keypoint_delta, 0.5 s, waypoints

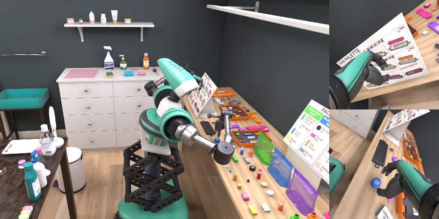R 384 884 1554, -1 100 -1, 4 1 100, 51, tips 15 14 124, 24 80 126, 6 80 126, -10 40 66, -21 40 59. L 286 747 2052, 0 100 0, -97 0 -26, 22, tips 15 -29 125, 24 -65 126, 7 -66 125, -10 -40 66, -21 -39 59. Base. Camera 953, 1 42 91, 100 -2 0

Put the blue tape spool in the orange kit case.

R500557502501501505500501496t500500500i500500500r500500500l499500500 L500500500496500499504500501t500500500i500500500m500500500r500500500l501500499
